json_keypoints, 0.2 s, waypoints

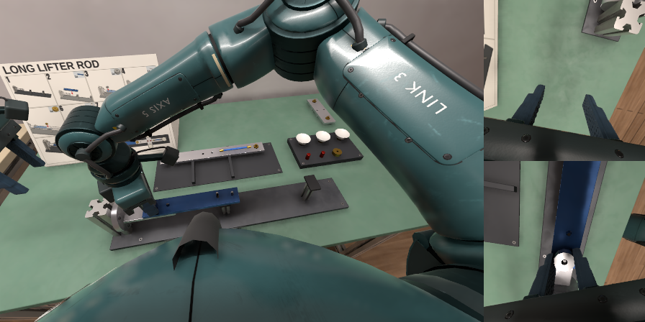R 331 155 103, 0 0 -100, -92 -39 0, 26. L 399 377 177, 1 0 -100, -100 0 -1, 57. Base. Head -10 50. Camera 105 -13 484, 63 -11 -77, -17 -98 0
{"right": {"points": [330.5, 155.6, 222.7, 351.7, 164.2, 102.6, 309.3, 146.2, 102.7]}, "left": {"points": [398.0, 376.4, 296.8, 360.0, 376.5, 176.6, 437.4, 376.9, 177.1]}, "base": [0.0, 0.0, 0.000], "head": [-0.173, 0.873]}

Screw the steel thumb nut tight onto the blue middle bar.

{"right": {"points": [330.5, 155.7, 221.8, 358.6, 167.5, 101.8, 302.6, 143.2, 101.8]}, "left": {"points": [398.4, 376.6, 296.7, 360.1, 376.6, 176.6, 437.5, 376.9, 176.9]}, "base": [-0.1, 0.0, 0.000]}
